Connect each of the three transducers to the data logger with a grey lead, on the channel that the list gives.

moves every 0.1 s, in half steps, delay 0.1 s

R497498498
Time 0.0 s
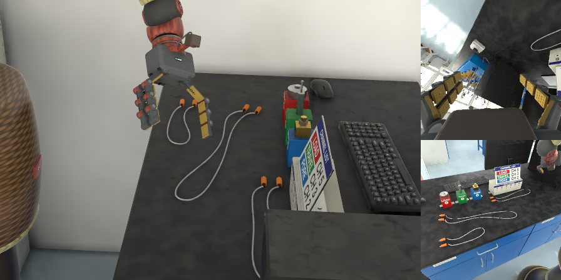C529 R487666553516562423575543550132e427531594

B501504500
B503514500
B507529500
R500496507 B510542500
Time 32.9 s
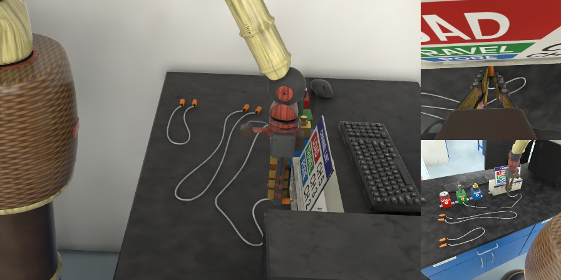C529 R543727592500600500495500400013e482571604

R519494500
R524492499
R526492498
R529490495
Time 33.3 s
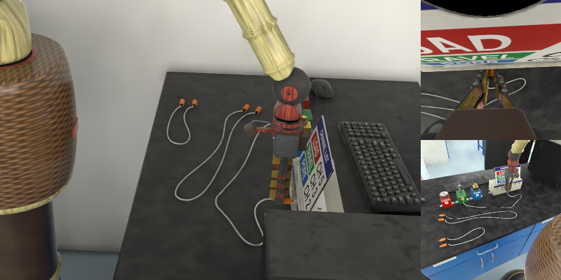C529 R544727592498600500495500400013e482573604

R529490495
hold
hold
R521488497
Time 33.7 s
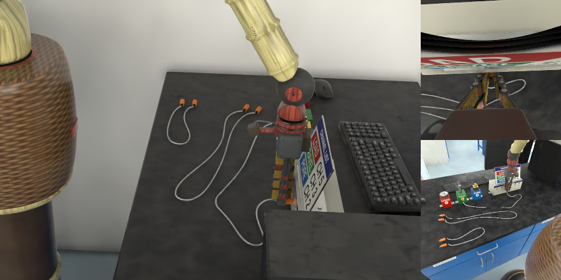C529 R545727592497600500495500400013e483575604

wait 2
R508490498
R500494500
R496494499
R493496500
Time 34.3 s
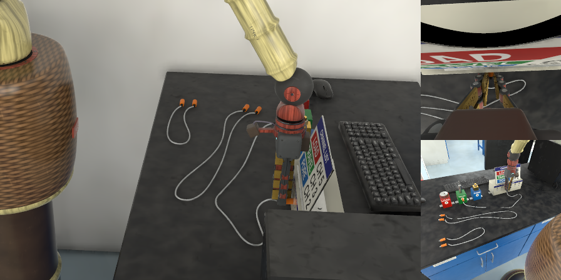C529 R545727592499600500495500400013e483574604

R493496500
hold
hold
hold
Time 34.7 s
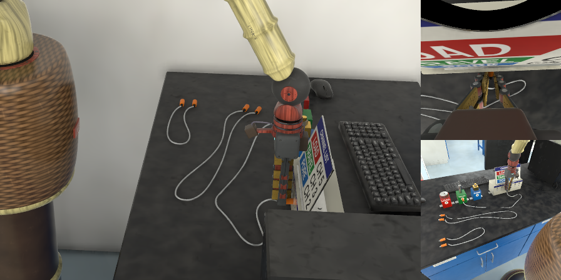C529 R545727592500600500495500400013e482572604

hold
R494496501500500500513
R497494501
hold
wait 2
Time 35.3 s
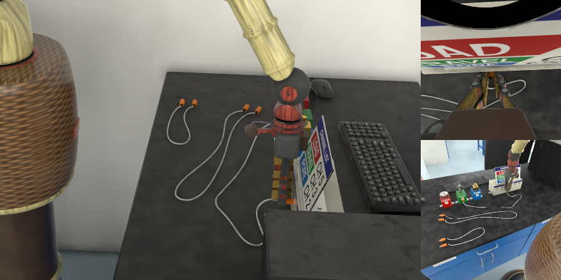C529 R545727592500600500496500400016e482572604

R497496501
R496486499
R491470503
R473450516
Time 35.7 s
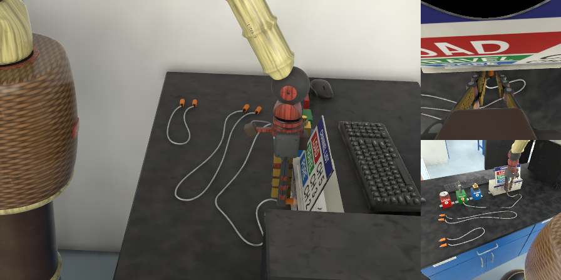C529 R545726592500600500495500400026e482572604

R455440535504498498500
R448452568514494490500
R453472593523492484500
R463490596529490481500
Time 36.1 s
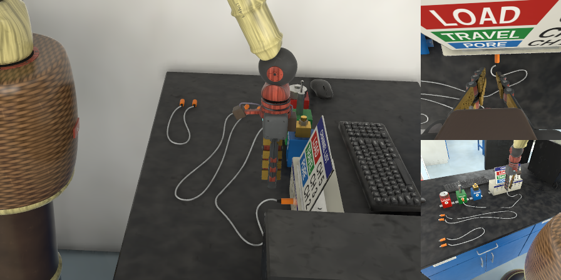C529 R538716599504600504497504400026e477559607

R480494581532488480500
R488498569532488480500
R490498573536486478500
R489498589544482474500
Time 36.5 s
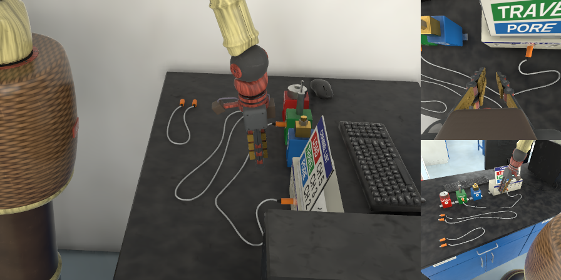C529 R532715616516596524506523403026e474555608

R492496603549478470500
R494494614548472467500
R497494620544468469500
R499496629534466474500
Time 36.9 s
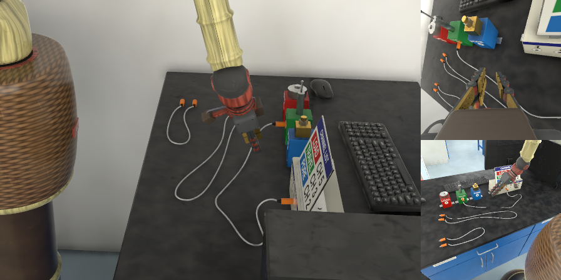C529 R530715636526580554527548416026e474561606

R501498633520466480500
R500498634508464484500
R503498634500464486500
R505500630485464490500
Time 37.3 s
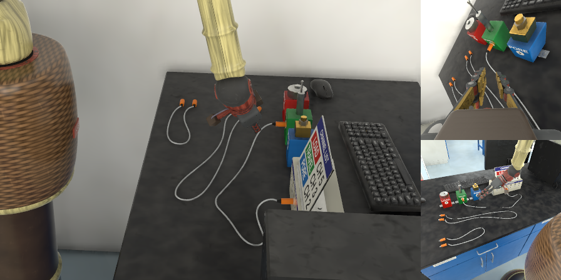C529 R531715663521567571552554434026e479570616

R505504626470466495500
R508504618455468496500
R506506610445472500500
R510502593446478498500
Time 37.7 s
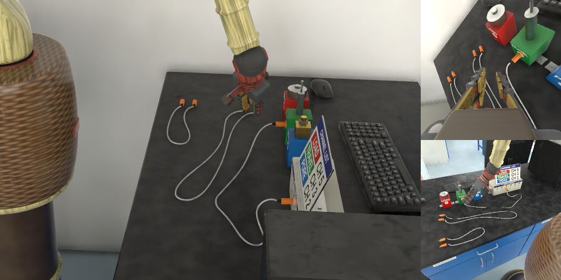C529 R532717689507579561570539440026e478568639

R510502579451482499500
R510504572454486501500
R513510578454486501500
R513516585453486498500
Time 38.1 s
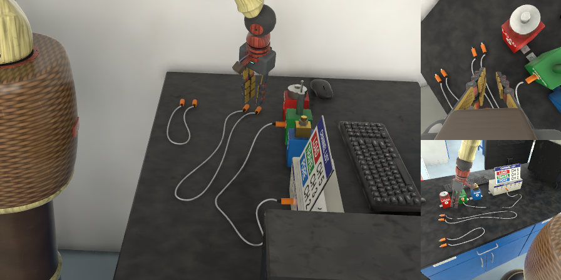C529 R535718707501596530579518441026e475567663

R513526585461490498500
R510536579471494497500
R506538549484498499500
R502530523
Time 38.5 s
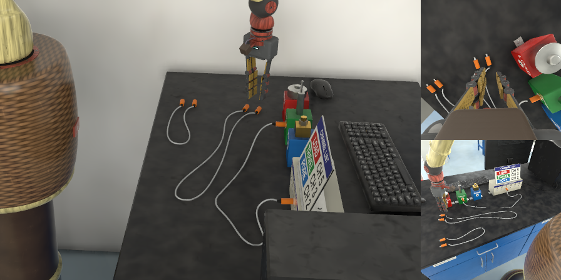C529 R538724726500600502583502445026e471582682

R499516502
hold
hold
hold
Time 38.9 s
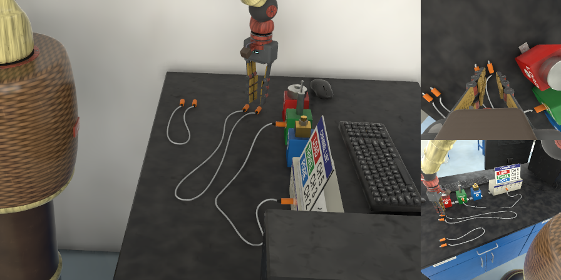C529 R538729729500600500583500445026e471589685

hold
hold
hold
R496494495
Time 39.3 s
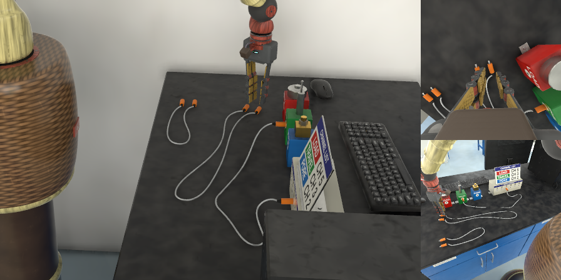C529 R538729729500600500583500445026e471589685

R496494495
hold
hold
R497508498
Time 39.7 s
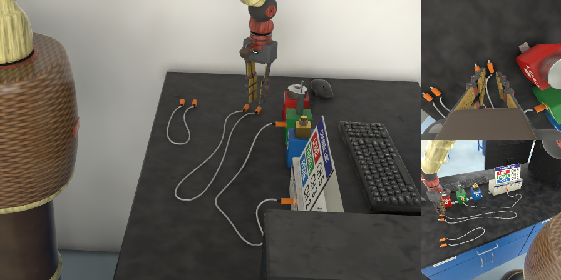C529 R538729728500600500583500445026e471589685

R497522498
R495532497500502500500
R498528499
R498522499
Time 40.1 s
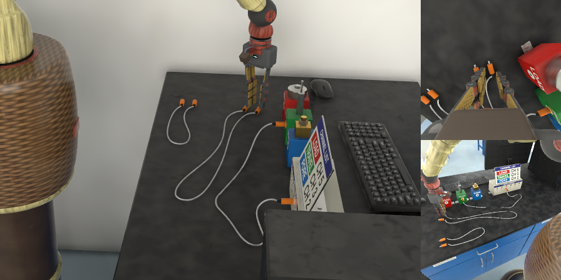C529 R538733728500600500583500444026e472592685

R497516498501500498474
R497508498
R497502498
hold
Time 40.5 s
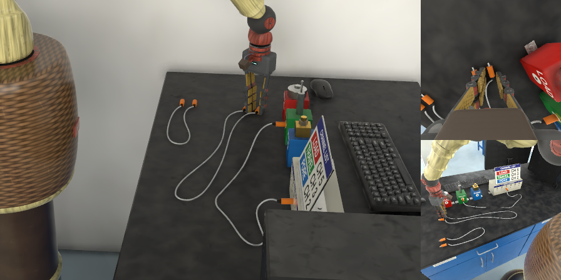C529 R538738728500600500583500444025e472596686

hold
hold
hold
hold
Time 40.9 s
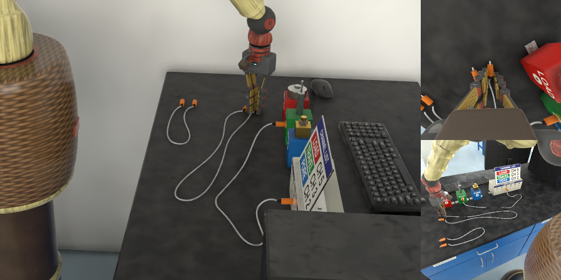C529 R538738729500600500583500444013e472596686

hold
hold
R498484496
R496472495500502500500
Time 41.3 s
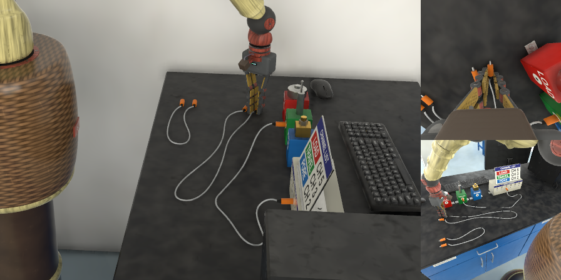C529 R538738729500600500583500444013e472596686

R497458491500512500500
R494452484499526502500
R497456483500546500500
R497466483500562500500
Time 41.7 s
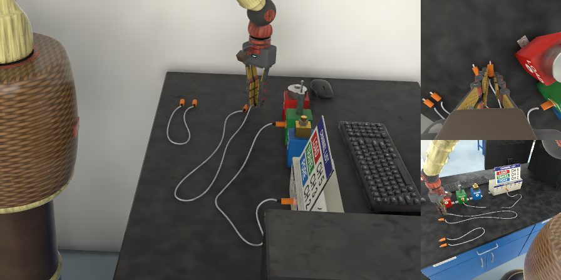C529 R538730727500600500575500434012e472589685

R497476483500568500500
R498480484500570500500
R499482480500570500500
R501484477500568500500
